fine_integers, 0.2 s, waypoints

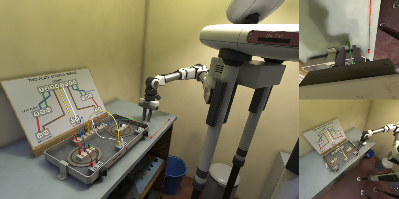R 539 192 63, -9 15 -98, -87 -49 0, 22. Base. Camera -227 710 539, 77 -53 -35, -54 -84 9
53871,19192,6254,-26319,15355,2335,2226,0,0,0

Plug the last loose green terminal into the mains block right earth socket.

53825,19211,5989,-26312,15374,2314,2226,-3,6,0
